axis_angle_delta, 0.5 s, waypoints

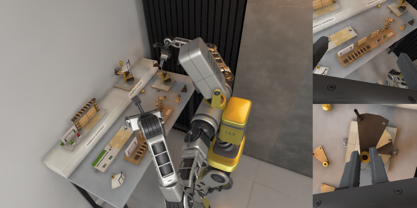R 570 -425 197, 33 13 -93, 36 -93 0, 16. L 249 313 510, 59 -56 -58, -72 -70 -6, 110. Base. Camera -150 780 1153, 41 -59 -70, -88 -46 -12

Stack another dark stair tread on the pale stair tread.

right position: 0.0 0.0 -4.2; rotation: -0.17 -0.92 -0.34 0.1; gripper: 0.0
base: 0.0 0.0 0.0
